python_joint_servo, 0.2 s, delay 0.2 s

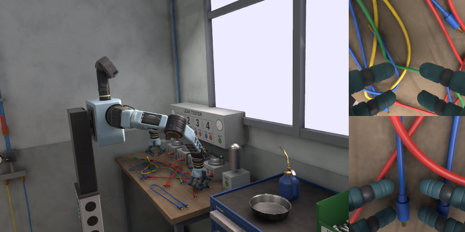R joints 81 46 -123 85 87 -50 30, 465 -277 -2, -1 1 -100, 98 19 -1, 23, tips 18 -20 109, 19 20 109, -19 20 109, -19 -20 109. L joints 63 48 -89 116 66 -82 -138, 381 146 94, -1 0 -100, 88 -47 0, 23, tips 19 20 109, 19 -20 109, -19 -20 109, -19 20 109. Torso joints 824. Base. Camera -242 -1506 674, 42 89 -17, 90 -44 -7
right.servo_j([1.418, 0.798, -2.151, 1.481, 1.525, -0.871, 0.532])
right.gripper.move(0.023)
right.move_thumb(0.018, -0.020, 0.109)
right.move_index(0.019, 0.020, 0.109)
right.move_middle(-0.019, 0.020, 0.109)
right.move_ring(-0.019, -0.020, 0.109)
left.servo_j([1.103, 0.832, -1.546, 2.031, 1.146, -1.426, -2.408])
left.gripper.move(0.023)
left.move_thumb(0.019, 0.020, 0.109)
left.move_index(0.019, -0.020, 0.109)
left.move_middle(-0.019, -0.020, 0.109)
left.move_ring(-0.019, 0.020, 0.109)
torso.move(0.824)
base.move(0.000, 0.000, 0.000)

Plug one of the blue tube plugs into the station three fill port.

right.servo_j([1.386, 0.774, -2.147, 1.439, 1.528, -0.850, 0.521])
right.gripper.move(0.017)
right.move_thumb(0.018, -0.014, 0.109)
right.move_index(0.019, 0.015, 0.109)
right.move_middle(-0.019, 0.015, 0.109)
right.move_ring(-0.019, -0.016, 0.109)
left.servo_j([1.104, 0.828, -1.545, 2.021, 1.150, -1.427, -2.413])
left.gripper.move(0.024)
left.move_thumb(0.019, 0.020, 0.110)
left.move_middle(-0.019, -0.020, 0.110)
left.move_ring(-0.019, 0.020, 0.110)
